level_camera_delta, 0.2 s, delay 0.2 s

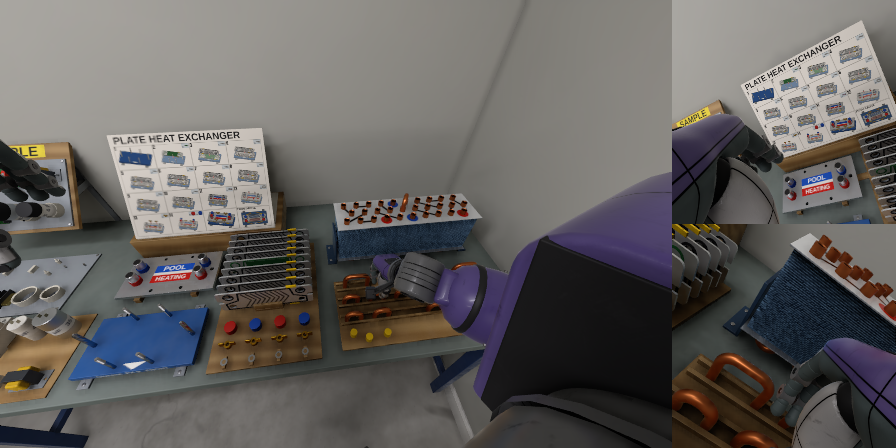R 114 538 323, 0 100 -1, -13 1 99, 27, tips 15 25 124, 24 68 125, 6 67 125, -10 40 66. L -322 165 179, 0 100 0, 45 0 -89, 96, tips 15 12 123, 21 -106 124, 4 -106 125, -13 -107 122. Base. Head -27 44. Camera 609, 0 70 72, 100 0 0

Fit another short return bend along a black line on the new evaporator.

R501504500500501500501t500500500i500500500m500500500r500500500 L500500500 B500500500
